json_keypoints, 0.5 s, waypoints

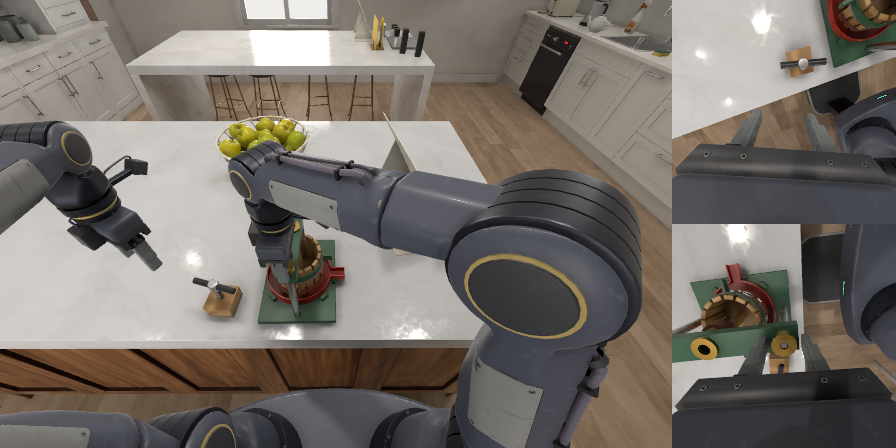R 352 101 240, 0 0 -100, -100 1 0, 46. L 348 364 275, 0 0 -100, -44 -90 0, 60. Base. Head 0 47. Camera 51 2 683, 68 0 -73, 0 -100 0
{"right": {"points": [352.6, 100.4, 359.5, 385.4, 100.1, 239.4, 319.3, 100.9, 239.6]}, "left": {"points": [347.3, 364.9, 395.3, 330.2, 328.4, 275.4, 365.2, 400.3, 275.2]}, "base": [0.0, 0.0, 0.000], "head": [-0.002, 0.821]}

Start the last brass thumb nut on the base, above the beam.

{"right": {"points": [353.1, 96.1, 375.2, 389.4, 95.6, 255.1, 316.0, 96.7, 255.3]}, "left": {"points": [348.0, 364.1, 395.4, 330.8, 327.7, 275.5, 365.8, 399.5, 275.3]}, "base": [-0.1, 0.0, 0.000], "head": [-0.001, 0.821]}
